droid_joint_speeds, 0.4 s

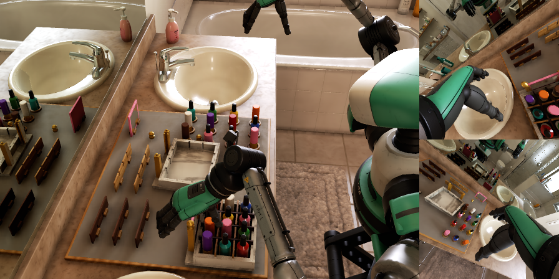R joints 43 102 13 102 104 -97 15, 378 -436 392, 0 0 -100, 100 0 0, 96, tips 15 -12 123, 21 106 124, 4 106 125, -13 107 122, -28 104 102. L joints 105 53 -73 117 67 -94 68, 513 164 224, 1 -1 -100, -99 -15 0, 96, tips 15 12 123, 21 -106 124, 4 -106 125, -13 -107 122, -28 -104 102. Torso joints 211. Base. Camera 393 776 972, 10 -76 -64, -99 -12 -1

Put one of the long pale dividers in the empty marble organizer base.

[0.00, -0.01, 0.00, 0.00, -0.01, 0.00, 0.00, 0.00, 0.000, 0.000, 0.000, 0.000, 0.000, 0.000, 0.000, 0.000, 0.000, 0.000, 0.000, 0.000, 0.000, 0.000, 0.000, -0.08, 0.22, -0.03, 0.05, -0.05, 0.11, -0.08, 0.00, 0.000, 0.000, 0.000, 0.000, 0.000, 0.000, 0.000, 0.000, 0.000, 0.000, 0.000, 0.000, 0.000, 0.000, 0.000, 0.001, 0.000, 0.000, 0.000]
